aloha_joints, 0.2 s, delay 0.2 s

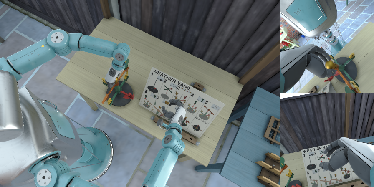R joints 106 65 -112 89 132 -26 21, 572 -273 332, 7 76 -64, 100 -8 0, 30, tips 15 24 124, 24 69 125, 7 69 125. L joints 93 3 -94 56 114 -98 -109, 471 32 241, 20 11 -97, 94 27 23, 36, tips 15 -21 125, 24 -72 125, 7 -72 125. Torso joints 417. Base. Camera 300 -429 1266, 21 28 -94, 79 -61 -1
[1.629, 0.052, -1.633, 0.974, 1.981, -1.711, -1.901, 0.37, 0.015, -0.021, 0.125, 0.024, -0.072, 0.125, 0.007, -0.072, 0.125, 1.858, 1.135, -1.960, 1.561, 2.301, -0.462, 0.362, 0.31, 0.015, 0.024, 0.124, 0.024, 0.069, 0.125, 0.007, 0.069, 0.125, 0.417, 0.000, 0.000, 0.000]

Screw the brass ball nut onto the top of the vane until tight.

[1.658, 0.263, -1.668, 1.249, 2.002, -1.303, -0.995, 0.37, 0.015, -0.021, 0.125, 0.024, -0.073, 0.125, 0.007, -0.072, 0.125, 1.860, 1.135, -1.960, 1.562, 2.301, -0.463, 0.364, 0.32, 0.015, 0.024, 0.124, 0.024, 0.070, 0.125, 0.007, 0.069, 0.125, 0.417, 0.000, 0.000, 0.000]
